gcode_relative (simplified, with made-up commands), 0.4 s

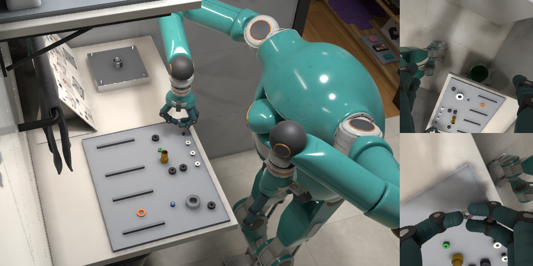R 312 -228 44, 0 0 -100, -85 53 0, 4, tips 0 -13 129, 12 10 131, -12 6 130. L 339 320 319, -1 0 -100, 96 26 -1, 126, tips 0 75 145, 12 -74 147, -12 -74 147. Base. Camera 849 885 1350, -33 -59 -74, -90 42 6

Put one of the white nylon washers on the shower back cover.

T1 G91 G1 X31.3 Y-93.4 Z20.0 A0.0 B0.0 C0.0 S0.5
